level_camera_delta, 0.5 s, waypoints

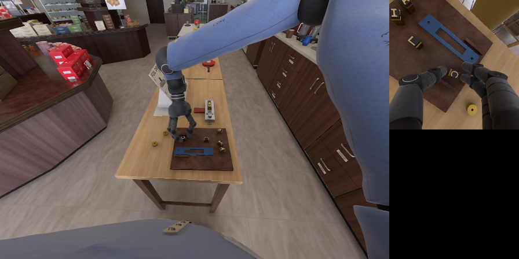R -55 501 415, 10 90 -43, -83 -16 -53, 32, tips 0 -28 177, 15 26 178, -15 27 178. Camera 1369, 0 74 68, 100 0 0

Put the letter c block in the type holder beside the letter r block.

R500507500500500500493t500507500m500493499
